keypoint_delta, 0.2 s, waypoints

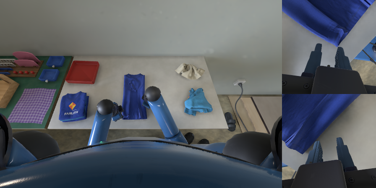R 48 702 303, -3 98 21, 51 -17 84, 31. L -134 718 233, 12 98 17, 43 10 -90, 30. Base. Camera 784, 0 88 47, 100 0 0

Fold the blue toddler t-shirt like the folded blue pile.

R500503488504500484492504491 L504501504489502489500503493 B500500500
